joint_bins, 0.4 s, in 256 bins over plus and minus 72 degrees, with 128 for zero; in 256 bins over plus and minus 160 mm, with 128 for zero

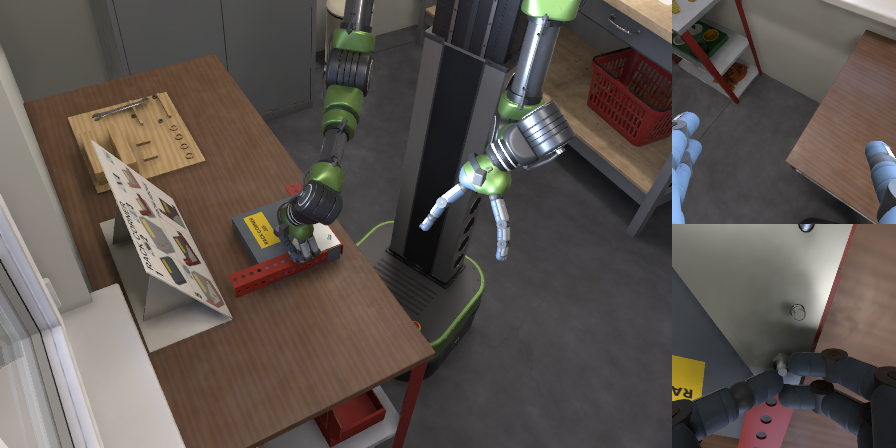R joints -29 28 52 -34 -101 -60, 558 -28 64, 0 2 -100, 3 100 2, 0, tips 0 -9 129, 12 11 131, -12 3 127. L joints 28 3 134 49 -108 80, 512 338 368, 62 16 -77, 12 -99 -11, 126, tips 0 75 145, 12 -74 147, -12 -74 147. Torso joints 773. Base. Camera 1267 601 1229, -54 -40 -74, -63 78 4

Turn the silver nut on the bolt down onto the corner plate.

138 137 112 176 116 206 0 128 128 128 128 128 128 128 128 128 128 128 128 128 128 128 255 128 128 128 128 128 128 128 128 128 128 128 128 128
